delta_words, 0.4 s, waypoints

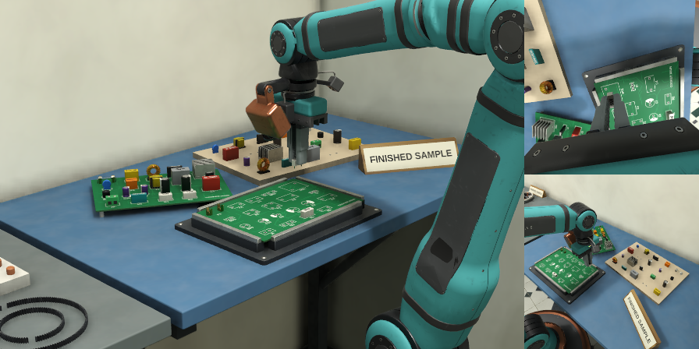R 62 514 1591, 0 100 1, 68 1 -74, 9. Base. Camera 601, 0 33 95, 100 1 0

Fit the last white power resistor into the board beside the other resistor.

R right 38 down 12 near 112 tipaway 0 close 2 B499500500
